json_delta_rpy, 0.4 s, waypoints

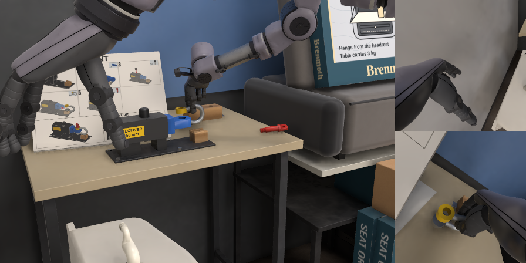R 409 -544 63, 0 1 -100, 32 -95 -1, 0, tips 15 41 122, 21 56 124, 5 52 123, -12 43 55, -28 40 51. L 443 450 278, 0 0 -100, -100 0 0, 96, tips 15 12 123, 26 -105 124, 5 -106 125, -16 -106 122, -40 -102 103. Base. Camera 256 891 421, 9 -95 -29, -100 -9 -2

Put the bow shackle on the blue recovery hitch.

{"right": {"position": {"x": 10.6, "y": -14.2, "z": 2.5}, "rotation": {"roll": -0.4, "pitch": -0.2, "yaw": 0.0}, "thumb": {"thumb_x": 0.0, "thumb_y": 5.1, "thumb_z": -1.1}, "index": {"index_x": 0.1, "index_y": -4.8, "index_z": -1.8}, "middle": {"middle_x": 0.0, "middle_y": -1.0, "middle_z": -0.5}, "ring": {"ring_x": 0.2, "ring_y": 0.2, "ring_z": -0.1}, "little": {"little_x": 0.3, "little_y": -0.4, "little_z": 0.2}}, "left": {"position": {"x": 0.3, "y": -0.3, "z": -0.1}}, "base": {"forward": 0.1, "left": -0.1, "turn_left": 0.0}}
